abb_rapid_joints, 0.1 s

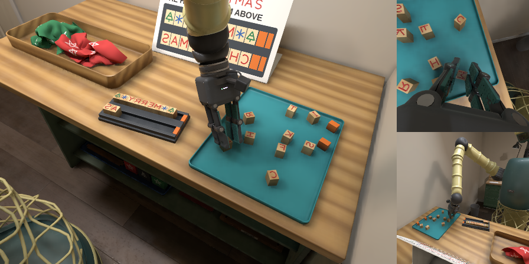R joints 126 18 23 108 -74 -62 -22, 693 -268 48, -4 -48 -88, -100 8 1, 23. Torso joints 613. Base. Camera 395 -594 523, 38 57 -73, 84 -54 1
MoveAbsJ [126.1,18.1,23.4,108.3,-74.3,-61.6,-22.4], vmax, fine, tool0;
g_MoveTo 22.9;
Set_torso [613.1];
Set_base [0.0,0.0,0.0];

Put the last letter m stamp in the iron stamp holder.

MoveAbsJ [126.9,18.1,23.4,108.7,-74.0,-61.8,-22.7], vmax, fine, tool0;
g_MoveTo 17.2;
Set_base [0.1,0.0,0.0];
